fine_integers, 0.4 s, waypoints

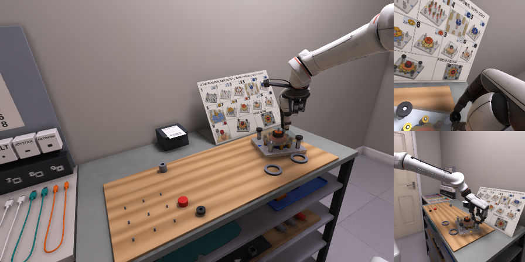R 584 -384 886, 0 0 -100, 57 -82 0, 7, tips 15 45 176, 24 84 178, 10 64 89, -14 61 80, -31 59 72. Base. Camera 187 414 1257, 71 -56 -42, -65 -76 -8
58448,-38418,88562,-29977,-9372,45,705,1497,4518,17579,2367,8350,17844,952,6357,8923,-1408,6066,7984,-3092,5908,7241,0,0,0

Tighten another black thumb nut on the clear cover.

58395,-38419,88567,-30386,-7933,76,0,3409,8227,16072,2921,4802,16294,947,6376,8916,-1423,6071,7964,-3020,5868,7291,-5,5,1
